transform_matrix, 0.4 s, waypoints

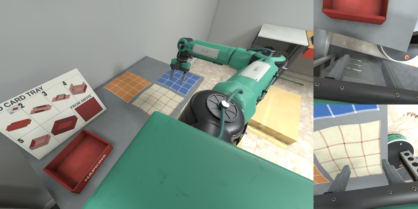R 301 -694 1028, 2 26 -96, -99 11 1, 69. L 459 164 1009, 0 -26 -96, -100 1 0, 69. Base. Head -60 49. Camera 92 -70 1525, 33 -57 -75, -87 -50 0
right matrix: -0.107 -0.994 0.017 0.301 -0.959 0.108 0.263 -0.694 -0.264 0.012 -0.965 1.028; gripper: 0.069
left matrix: -0.007 -1.000 0.003 0.459 -0.965 0.006 -0.262 0.164 0.262 -0.004 -0.965 1.009; gripper: 0.069
base: 0.000 0.000 0.000
head: -1.052 0.851

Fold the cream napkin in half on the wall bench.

right matrix: -0.107 -0.994 0.018 0.373 -0.963 0.108 0.245 -0.748 -0.246 0.009 -0.969 0.973
left matrix: -0.007 -1.000 0.003 0.459 -0.965 0.006 -0.263 0.164 0.263 -0.005 -0.965 1.009
base: 0.000 -0.001 0.000
head: -1.049 0.851
